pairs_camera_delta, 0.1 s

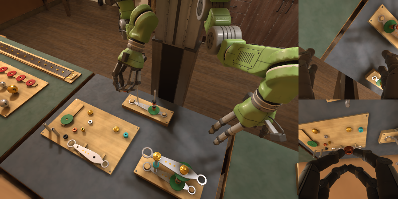R -103 -45 639, -34 88 32, 82 45 -36, 14, tips 18 -13 147, 18 17 147, -18 4 146, -18 -7 146. L 273 103 514, -1 63 77, -99 12 -11, 126, tips 18 74 147, 18 -74 147, -18 -74 147, -18 74 147. Base. Camera 1540, 1 -64 -77

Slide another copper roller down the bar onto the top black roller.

R: position x=+53 y=-5 z=+7 rotation rx=+0.5 ry=-2.0 rz=-2.9 grip=-14 thumb thumb_x=+0 thumb_y=+8 thumb_z=-3 index index_x=+0 index_y=-12 index_z=-4 middle middle_x=+0 middle_y=-10 middle_z=-4 ring ring_x=+0 ring_y=+10 ring_z=-4 | L: position x=+0 y=+0 z=+0
